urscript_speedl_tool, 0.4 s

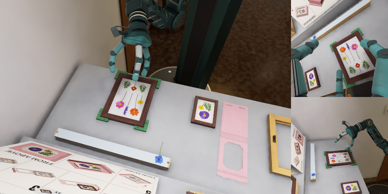R -47 542 452, -18 74 -65, -28 59 76, 109, tips 0 -63 152, 55 31 153, -55 31 152. Base. Camera 714, 0 84 55, 100 0 0

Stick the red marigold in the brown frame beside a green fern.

halt
